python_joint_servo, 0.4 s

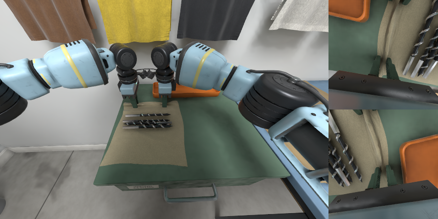R joints 128 2 -85 57 89 -95 -37, 625 -2 813, 0 1 -100, 100 3 0, 18. L joints 133 24 -95 76 96 -89 -37, 620 133 813, 1 -1 -100, -100 -1 -1, 18. Torso joints 250. Base. Head 0 45. Camera 241 0 1152, 71 0 -71, 0 -100 0
right.servo_j([2.228, 0.039, -1.485, 0.992, 1.548, -1.652, -0.645])
right.gripper.move(0.018)
left.servo_j([2.322, 0.412, -1.653, 1.321, 1.682, -1.548, -0.654])
left.gripper.move(0.018)
torso.move(0.250)
base.move(0.000, 0.000, 0.000)
head.move(-0.002, 0.785)

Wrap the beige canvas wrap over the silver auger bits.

right.servo_j([2.223, 0.044, -1.488, 1.009, 1.548, -1.657, -0.633])
right.gripper.move(0.010)
left.servo_j([2.318, 0.422, -1.655, 1.347, 1.676, -1.541, -0.637])
left.gripper.move(0.010)
head.move(-0.003, 0.783)
